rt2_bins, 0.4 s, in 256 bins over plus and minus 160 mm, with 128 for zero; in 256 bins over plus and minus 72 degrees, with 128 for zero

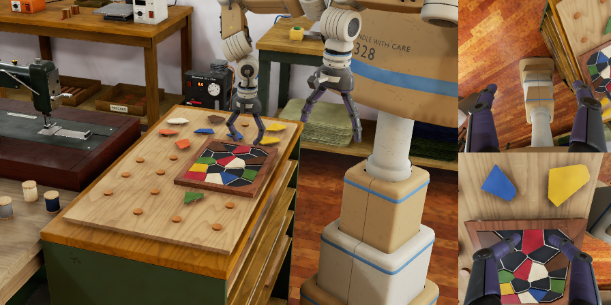R 162 -415 60, 0 0 -100, -40 92 0, 48, tips 0 -32 146, 0 32 147. L 347 18 304, 0 0 -100, 0 -100 0, 126, tips 0 75 146, 0 -74 147. Base. Camera 1379 710 853, -64 -63 -45, -71 71 1

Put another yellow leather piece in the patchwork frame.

0 58 113 132 128 128 111 158 128 128 128 128 128 128 128 128 128 128 128 128 0 128 128 128 128 128 128 128 128 128
